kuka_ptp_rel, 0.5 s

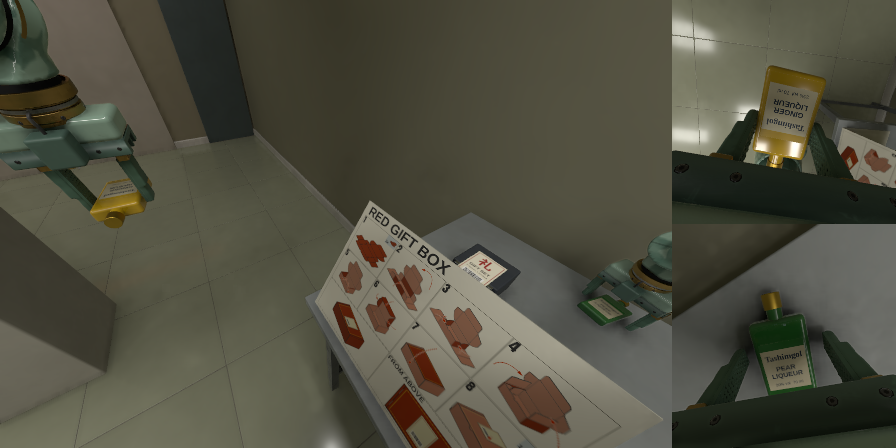R joints 99 78 -122 57 121 -67 76, 403 -709 19, 4 -14 -99, -99 -17 -1, 85. L joints 134 53 -101 102 149 -124 111, 491 289 347, 13 5 -99, 34 -94 -1, 58. Torso joints 270. Base. Camera 179 -8 534, 76 -7 -65, -9 -100 0

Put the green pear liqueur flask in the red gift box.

R: PTP_REL {A1 -0.89, A2 -0.62, A3 -0.05, A4 -0.72, A5 0.50, A6 0.59, A7 -0.27}
R: GRIP(45.3)
L: GRIP(47.4)
